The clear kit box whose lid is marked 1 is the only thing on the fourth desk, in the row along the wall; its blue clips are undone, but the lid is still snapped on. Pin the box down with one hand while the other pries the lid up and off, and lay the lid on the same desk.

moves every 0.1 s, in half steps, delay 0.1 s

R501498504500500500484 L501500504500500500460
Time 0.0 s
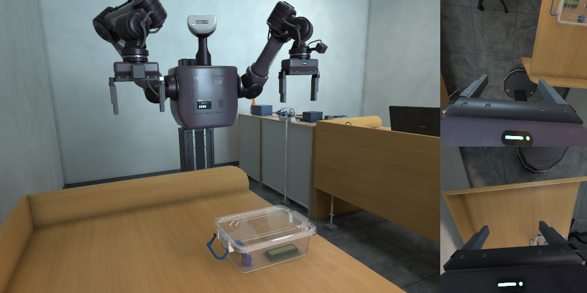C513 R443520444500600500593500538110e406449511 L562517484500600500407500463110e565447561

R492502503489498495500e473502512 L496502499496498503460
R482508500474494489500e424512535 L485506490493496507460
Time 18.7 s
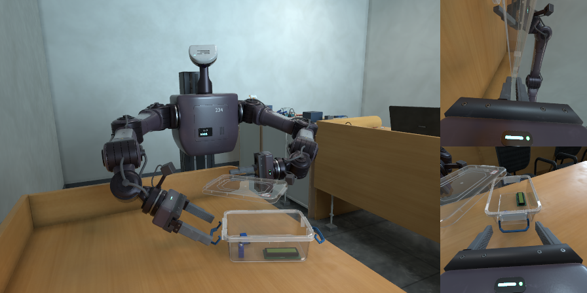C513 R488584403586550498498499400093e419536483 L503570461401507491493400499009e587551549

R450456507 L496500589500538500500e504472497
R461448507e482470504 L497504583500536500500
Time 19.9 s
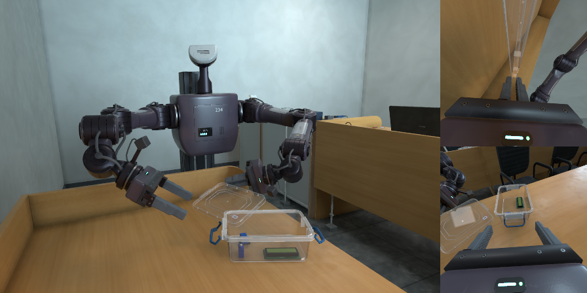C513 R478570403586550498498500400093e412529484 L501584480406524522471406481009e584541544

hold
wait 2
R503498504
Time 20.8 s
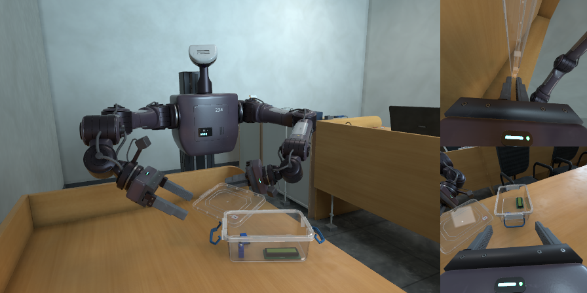C513 R478570403586550498498500400093e412529484 L501584480406524522471406481009e584541544

L501500504500500500508
hold
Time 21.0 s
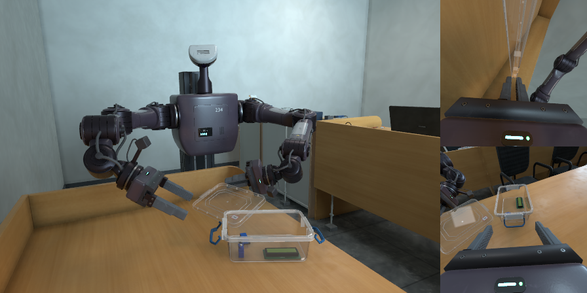C513 R478570403586550498498500400093e412529484 L501584480406524522471406481010e584541544

hold
hold
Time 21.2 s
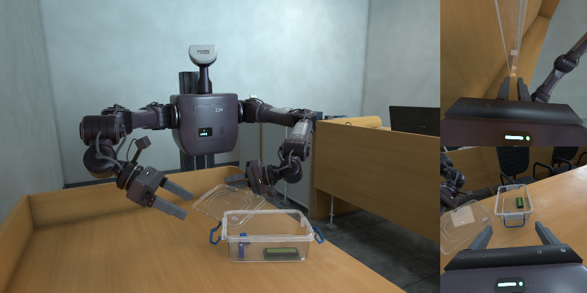C513 R478570403586550498498500400093e412529484 L501584480406524522471406481017e584541544

hold
hold
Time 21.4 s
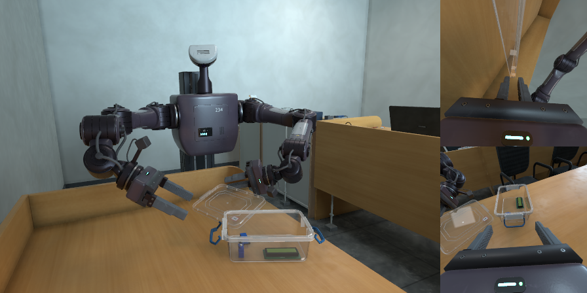C513 R478570403586550498498500400093e412529484 L501584480406524522471406481017e584541544

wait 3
L500500502498500498500
L500508502489502491500
L499518504480504485500
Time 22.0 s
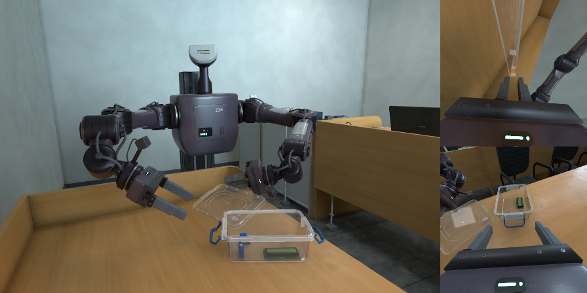C513 R478570403586550498498500400093e412529484 L501585480406528522469406484017e584540544

L499524506475506479500
L501526506475506479500
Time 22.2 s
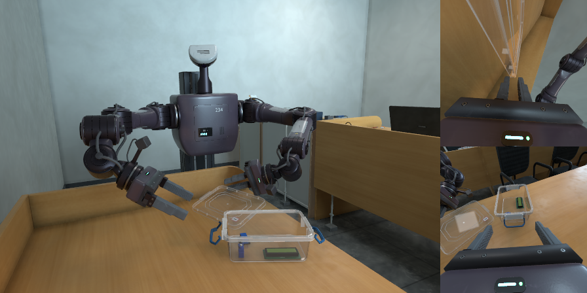C513 R478570403586550498498500400093e412529484 L501588480409537521461408494017e584537543

L503526506475504479500
L505524507475504481500
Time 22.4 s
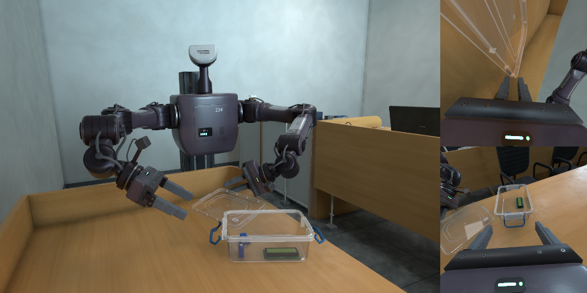C513 R478570403587550498498500400093e412529484 L500590480412543519456410501017e584534544

L513510508484502488500
L525496509
